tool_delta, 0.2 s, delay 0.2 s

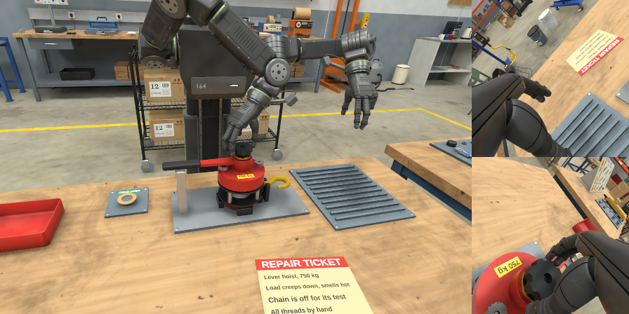R 31 321 633, 0 100 0, -81 0 -58, 59, tips 13 4 105, 20 75 105, 5 75 105, -8 33 55, -18 33 50. L 326 255 702, 0 100 0, -7 0 100, 81, tips 13 11 103, 20 -89 104, 5 -90 105, -9 -33 56, -18 -33 50. Base. Camera 508, 2 49 87, 100 -4 0

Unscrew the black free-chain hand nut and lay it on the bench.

R500500501500500498490t500505500i500494500m500495500r500500500l501500500 L500500500t500500500i500500500r500500500l500500500 B500500500
